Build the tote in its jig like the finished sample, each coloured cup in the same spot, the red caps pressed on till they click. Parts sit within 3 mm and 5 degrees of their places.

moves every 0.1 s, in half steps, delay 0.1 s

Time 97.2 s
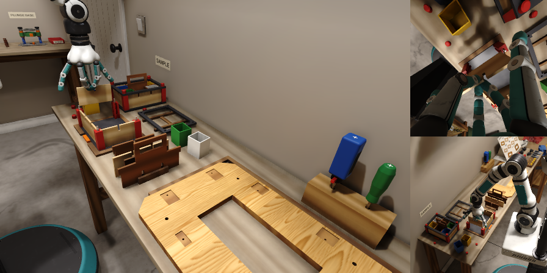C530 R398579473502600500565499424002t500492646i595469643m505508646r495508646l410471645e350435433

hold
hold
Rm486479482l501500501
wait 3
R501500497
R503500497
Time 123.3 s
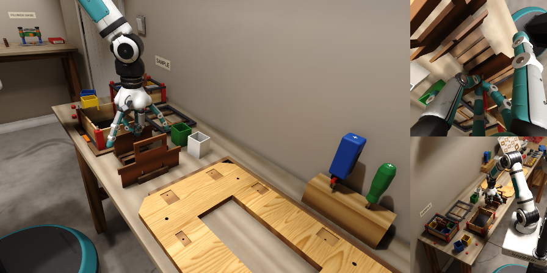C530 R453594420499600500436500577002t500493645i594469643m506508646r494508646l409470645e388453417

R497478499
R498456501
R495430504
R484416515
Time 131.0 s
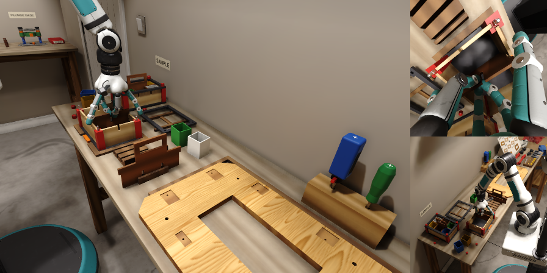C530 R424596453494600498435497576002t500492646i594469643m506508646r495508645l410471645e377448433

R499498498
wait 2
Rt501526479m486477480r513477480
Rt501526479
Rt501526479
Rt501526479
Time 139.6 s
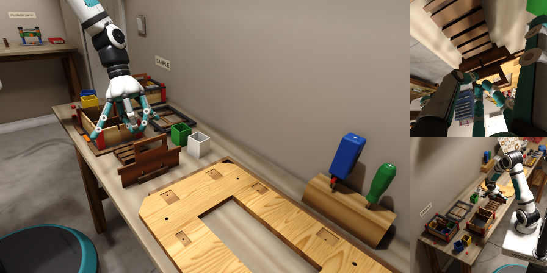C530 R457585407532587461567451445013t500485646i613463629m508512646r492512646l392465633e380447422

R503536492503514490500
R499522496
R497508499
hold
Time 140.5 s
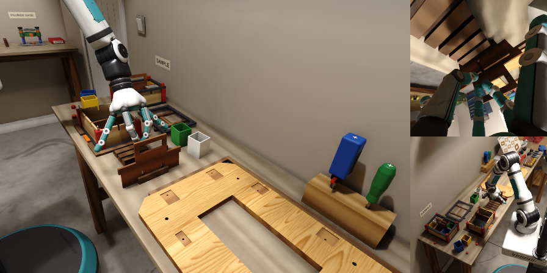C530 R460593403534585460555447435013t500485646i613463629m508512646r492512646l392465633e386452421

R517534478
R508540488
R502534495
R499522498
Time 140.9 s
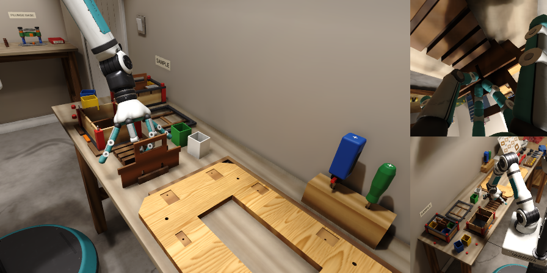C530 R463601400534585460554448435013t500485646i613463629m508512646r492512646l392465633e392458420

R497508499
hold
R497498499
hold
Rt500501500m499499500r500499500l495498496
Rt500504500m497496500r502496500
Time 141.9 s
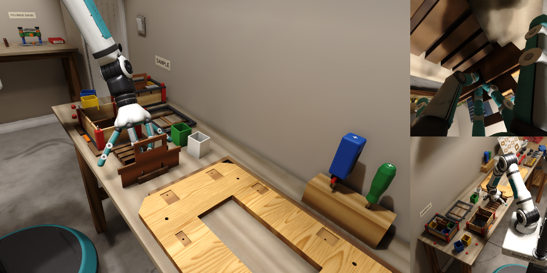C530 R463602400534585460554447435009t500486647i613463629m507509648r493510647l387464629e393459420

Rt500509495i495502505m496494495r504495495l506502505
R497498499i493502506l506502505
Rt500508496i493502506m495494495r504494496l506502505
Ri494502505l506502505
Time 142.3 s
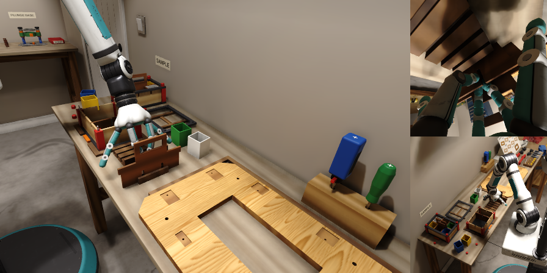C530 R463602400534585460555448435006t500489646i607465634m506509646r493509646l393465634e393459420

R497496499i494502505l506502505
R497488499l506502504
R497480499r505494496l506502504
R497478499503500501500
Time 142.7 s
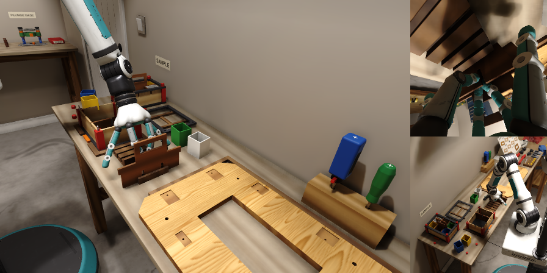C530 R463601400534585460555448435006t500489646i601467639m506509646r493509646l400468640e392458420

R496480501507500506500l505501503
R493484503513500512500
R491484505518500514500
R492486507521500516500
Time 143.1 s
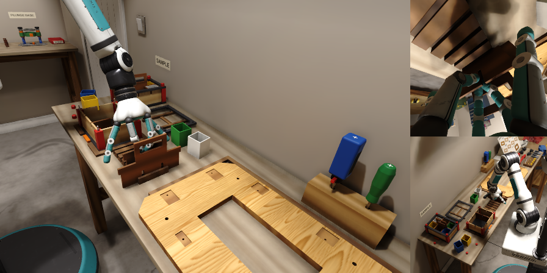C530 R461597401528590466557456431004t500490645i601467640m506508645r494508645l405469643e389455418

R492486507519500516500i499500501m496495497l502501501
R492486507519500516500r504496497
R492486507522500517500
R492486507522500517500l502501501
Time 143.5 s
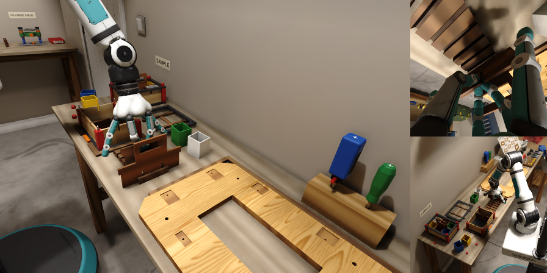C530 R460595403517596479561473426004t500490645i599468641m506508646r494508645l407470644e388453414

R490486508522500517500
R490488508521498516500
R492488507518498514500
R492490507513500512500
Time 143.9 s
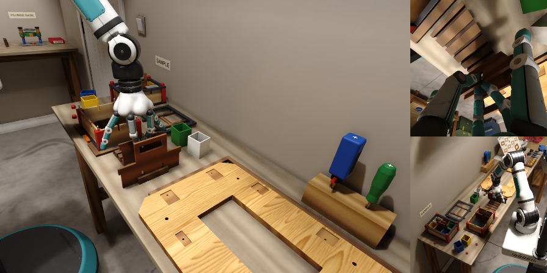C530 R458593405506600495564492424004t500490645i598468641m506508646r494508645l408470644e388453411

R496492506510500509500
R496496501506500504500
R497498499
Rt500506497m495494496l501500500
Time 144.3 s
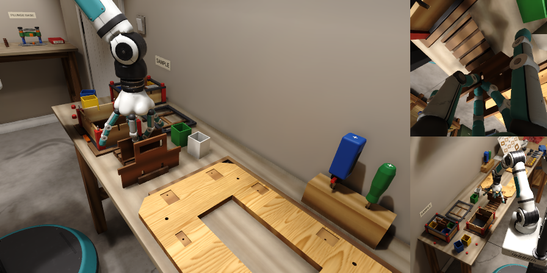C530 R458592407500600501564500423004t500490645i598468641m506508646r494508645l409470644e388454410

hold
hold
Rr504495497l501500500
hold
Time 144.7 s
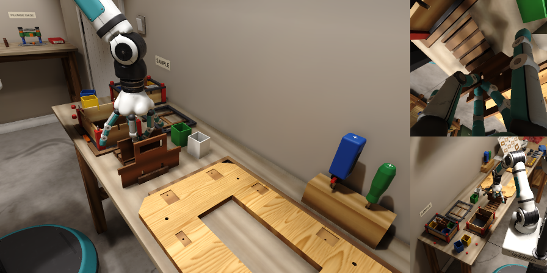C530 R457592407500600501564500423004t500490646i598468641m506508646r494508645l410471645e388454410

hold
R497478499t500509495i502499498m493492494r506493495l499500499
R496458501t500518488i504499497m489485488r511487489l496499498
R486434509t500526480i504499497m484479481r515480482l497499499
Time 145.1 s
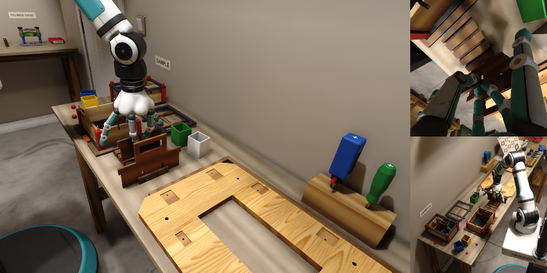C530 R458589406500600501564500423003t500490646i597468642m506507645r494507645l410471644e386452410

R475424525i503499498m484479480l499500500
R451438551t500526480l502501501
R431466576
R420486588500500500500i501500499l502501501
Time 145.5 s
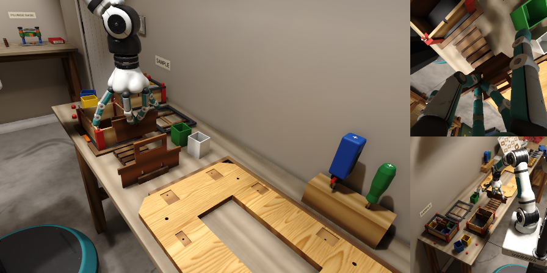C530 R450576414501600500564500423002t500491645i599468641m505507645r494507645l409471644e374443415

R419494591499502498500
R419498591
R419498591
R420498588
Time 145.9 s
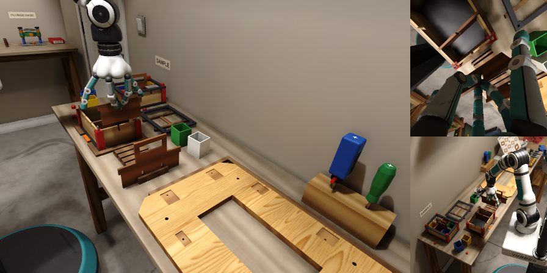C530 R433575434502600499563498423002t500491645i596469643m505507645r494507645l410471645e363437421

R420500588
R423502585502500499500
R429508578
R446518559
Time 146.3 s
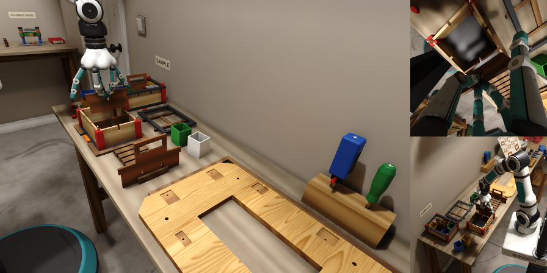C530 R417576453503600499563498423002t500491645i595469643m505507645r494507645l410471645e355435427

R464524540
R482522520
R494516507
R499508498
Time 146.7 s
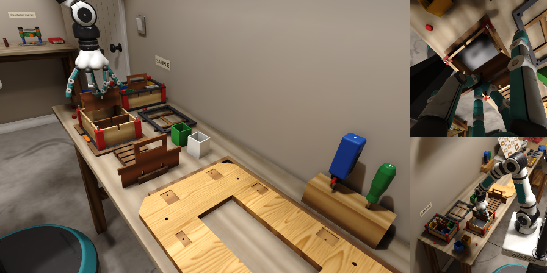C530 R410580461503600500563498423002t500491645i595469643m505507645r494507645l410471645e356436430

Rt500525481m484479480r515481482l501500500
hold
hold
hold
R500504500
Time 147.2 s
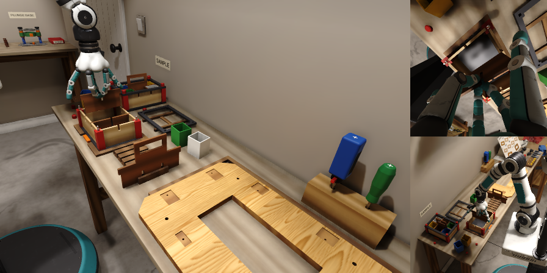C530 R410581461502600500563499423002t500491645i595469643m505506645r494507645l411471645e357436430

R502508499501498502500
R502506499
R499502498
hold
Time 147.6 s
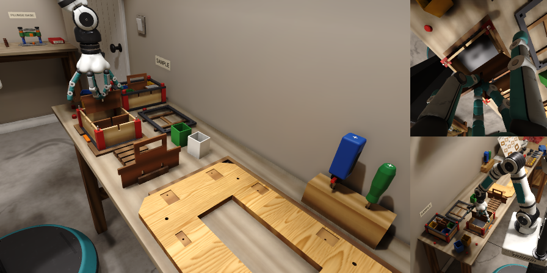C530 R410582461501600500564499423002t500491645i595469643m505506645r494507645l411471645e358437431

hold
hold
R499500498
R499504498500498500500
R499506496
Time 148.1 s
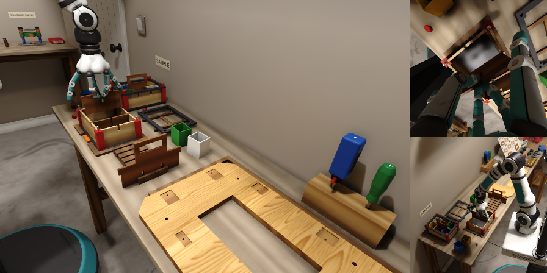C530 R410583461501600500564499423002t500491645i595469643m505506645r494507645l411471645e359437431

R499506498t500524482m484478479r515480482
R499506498
R499506498
R499504498
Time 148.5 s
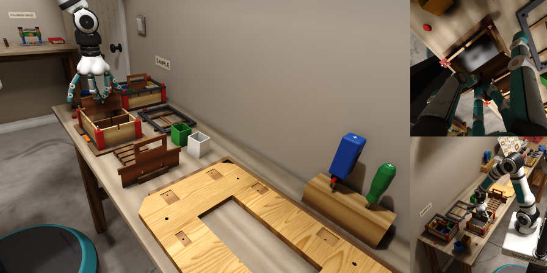C530 R410584461501600500565499424001t500491645i595469643m505506645r494506645l411471645e360438432

hold
hold
hold
R499510498
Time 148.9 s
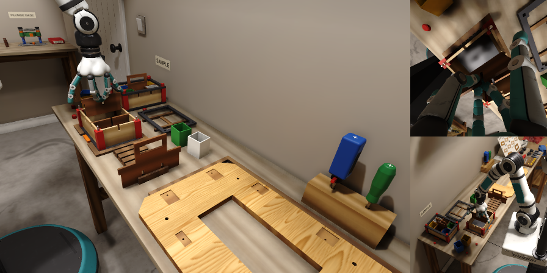C530 R410585461501600500565499424001t500491645i595469643m505506645r494506645l411471645e360438432

R499524498
R499534498
R501538497
R501534497
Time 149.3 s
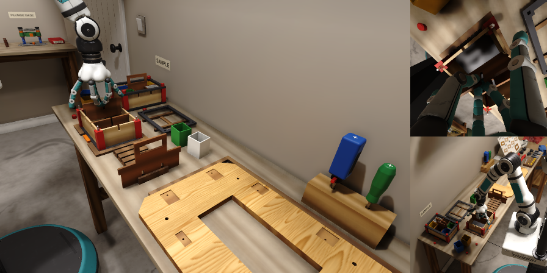C530 R410592461501600500565499424001t500491645i595469643m505506645r494506645l411471645e365441435

R499526498500500500500
R497514497
hold
hold
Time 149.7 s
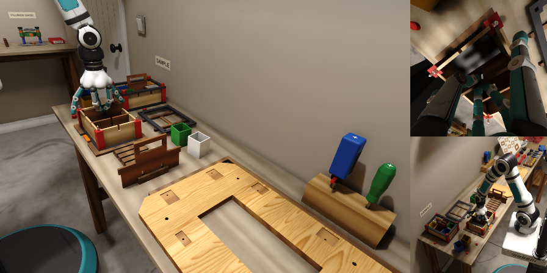C530 R410596461501600500565499424001t500491645i595469643m505506645r494506645l411471645e368443437

hold
hold
R499500498
R499502498
R499504498
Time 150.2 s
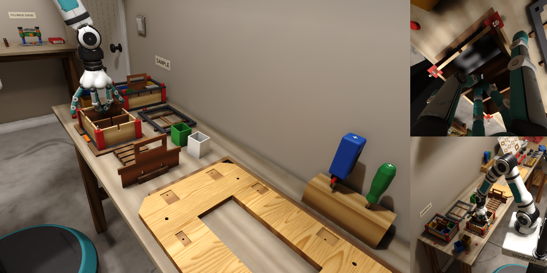C530 R410596461501600500565499424001t500491645i595469643m505506645r494506645l411471645e368443437

R499506498
R499506498
Rm484478478r514480482
hold
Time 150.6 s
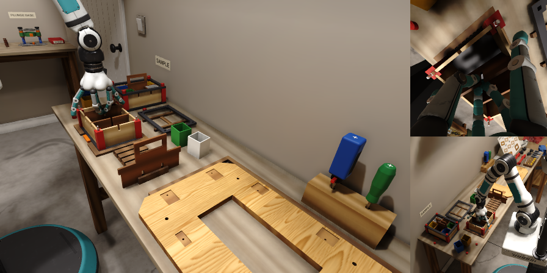C530 R410597461501600500565499424001t500491645i595469643m505506645r494506645l411471645e369444438

hold
R499506498500502500500
R499516498
R499516498
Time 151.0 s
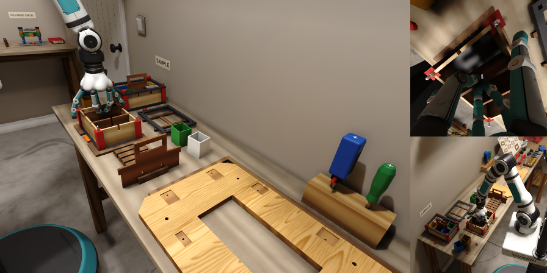C530 R410599461501600500564499423001t500491645i595469643m505506645r494506645l411471645e371445438

R499512498
hold
hold
hold
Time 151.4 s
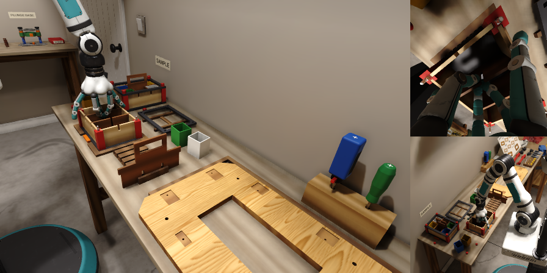C530 R410601461501600500564499423001t500491645i595469643m505506645r494506645l411471645e372446439

Rt500513492i502499499m491488490r508489492
Rt500501500i501500500m500499500r500499500
Rt500499500m500501500r500501500
Rr500500499
Rt500500499m500500499r500500499
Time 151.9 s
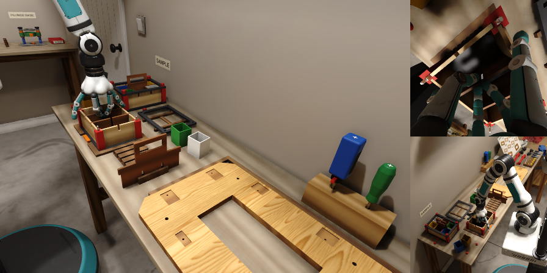C530 R410601461501600500564499423006t500488646i595469643m506508646r493508646l411471645e372446439

Ri502499499m500500499l498499499
R499488498t500500499i504498497m500501500r500501500l496499498
R499470498l496499498
R492450507499500503500i503499498
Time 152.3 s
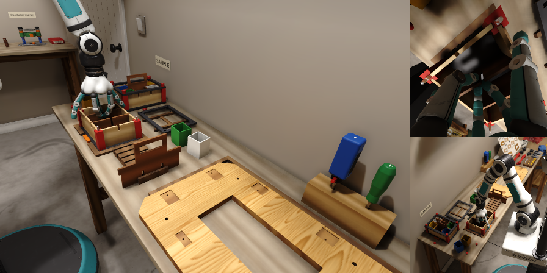C530 R410599461501600500564499423008t500488646i596469642m507509646r492509646l409471644e370444438

R483434524498500505500i501500500r501499500
R469440548493502509500t500499500i508498495m500501500r500501500l490496494
R455462573490502514500t500499501i508498494m501502501l486495491
R446484587487502518500t500499501i506498496r500502501
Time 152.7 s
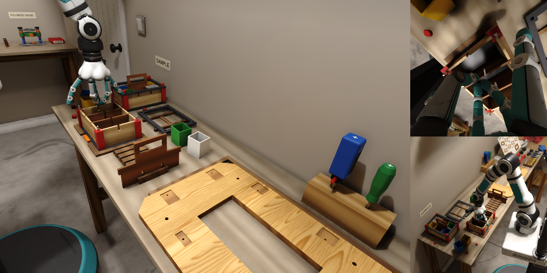C530 R405587468496600496563499423008t500487645i601467639m507509646r492509646l402468640e361440439

R443496592487502518500t500499501i509497492l492497494
R444502590487504518500l494498496
R445506585489504517500i507498494l495499496
R454512571490502514500m500501500l496499497
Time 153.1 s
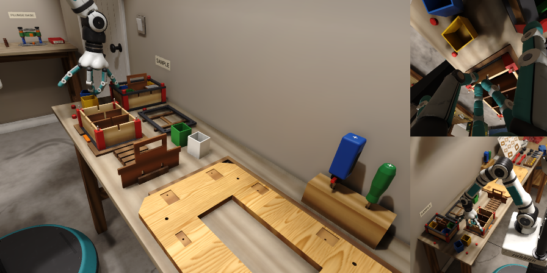C530 R393587488484598486562499422011t500486646i609465632m508510646r492511647l390464632e361445452

R468522551494500511500i502499498
R481526529497502508500l498499498
R492520512
R498512501
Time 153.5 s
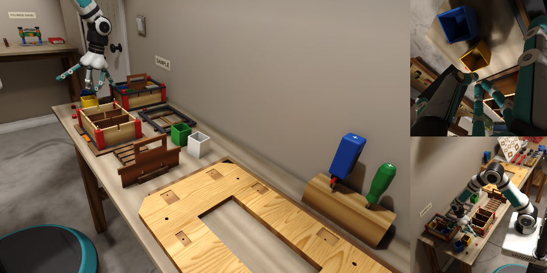C530 R387590498478596482561500421011t500486646i613464629m508511646r492511647l388464630e362450459

Ri499500501l498499498
Rl497499497
Ri501499499
Ri499499500l499500499
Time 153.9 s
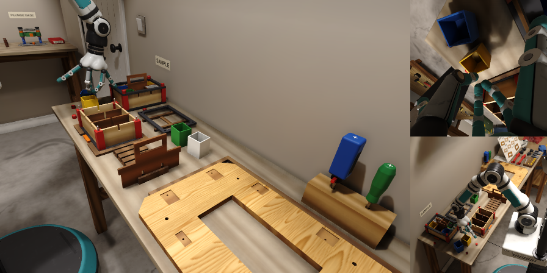C530 R387591498479596485561501421011t500486646i613464629m508511646r492511647l388463630e362450459

Rl499500499
Ri498500501
R496512491495498504500
R490526485493496505500
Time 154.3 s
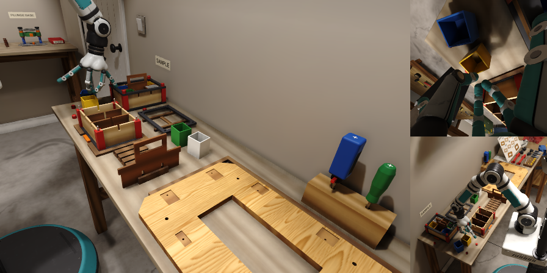C530 R387592498478596484561501421011t500486646i615463627m508511646r492511647l389464631e362450459

R486540480490496508500i500499500
R484554480i498500502
R487560483i494501506
R490558491i491503510
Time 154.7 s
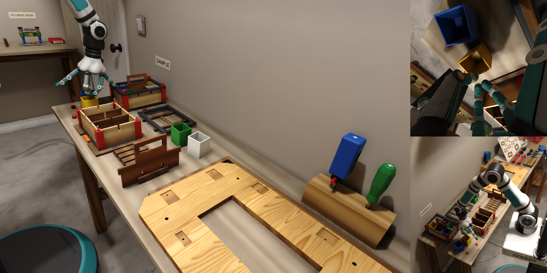C530 R385596496482598490561503421011t500486646i622460618m508511646r492511647l389464631e362450458

R491552493i489504512
Ri487505515
Ri485506516
R497544497469496520500i483507518
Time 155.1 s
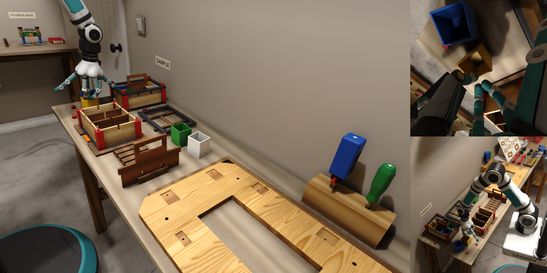C530 R385597495484598493561504421011t500486646i623459616m508511646r492511647l389464631e362449458

Ri481507519
Ri480508520
Rt500503500i486505516m498497500r502497500
Rt500505500i488504514m497496500r503496500
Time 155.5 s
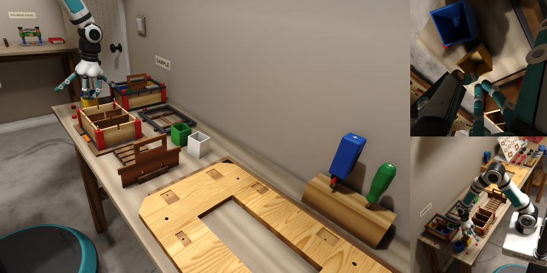C530 R385597495484598493561504421010t500487647i623459616m508511647r492511647l389464631e362449458

Rt500505500i489504513m497496500r503496500
Rt500505500m497495500r504495501
Rt500505500m495494502r505494501
Rt500503498m494494500r506494499
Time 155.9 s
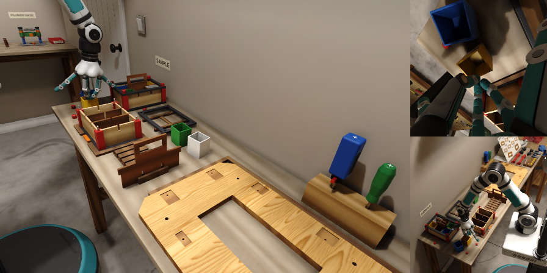C530 R385597495484598493561504421001t500493647i624459616m507507650r494507650l389464631e362449458

Rt500513492m490489490r511487492l501500500
Rt500523483m483479480r518478483l503501503
R497534499t500518488m486485485r515483488l509503507
R497516499t500510494m490491491r511489492l509503507
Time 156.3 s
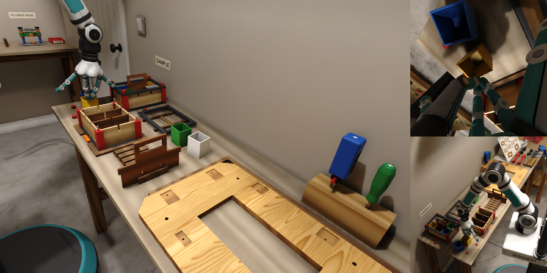C530 R385597495484598492561504421000t500497645i623459616m506504649r494504650l394466635e362449458

R497502499t500502498m495496496r506495496l506502505
R497496497t500501499m496498497r505497497l506502504
R493498492t500501499i491503510l499500499
Rl496499497
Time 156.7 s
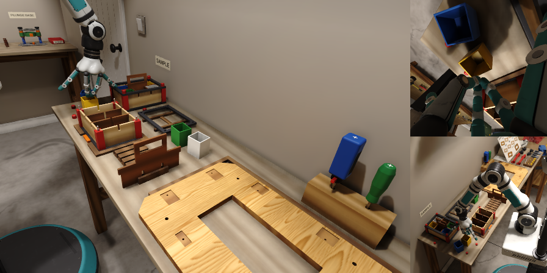C530 R385594496480597487561502421000t500495645i622461619m507506649r494505650l403469642e362450458

R494510490l492497494
Rl492497494
hold
hold
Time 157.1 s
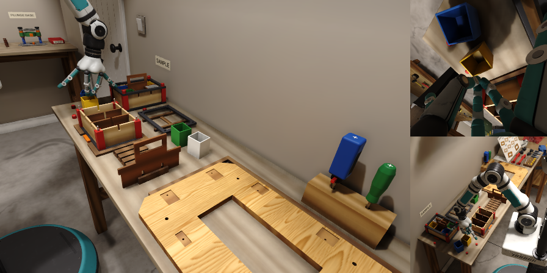C530 R385594496480597486562501421000t500495645i622461619m507506649r494505650l398467638e362450458

R492500490t500500499m495498498r505497498l496499497
R492486490t500496500m498501498r502501498l496499497
R495484491t500492501m501505498r498507498l496499497
R497488493t500491501i494501506m502507498r496509497l496499496
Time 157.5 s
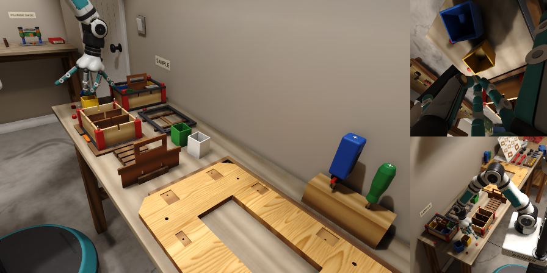C530 R384591495477596482562500422003t500491645i616463626m507507647r494506649l394465635e361449458

R500492494t500494501i497501503r497507498l496499496
R500496496i497501503m501503500
Ri499500501r500501500l496499497
Rt500501500
